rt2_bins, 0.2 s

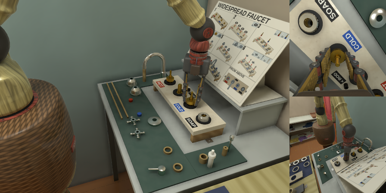R 656 145 88, -3 1 -100, -92 39 3, 34. Camera 397 -597 599, 8 83 -55, 100 -10 -1

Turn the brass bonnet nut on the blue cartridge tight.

0 128 128 128 127 127 55 159
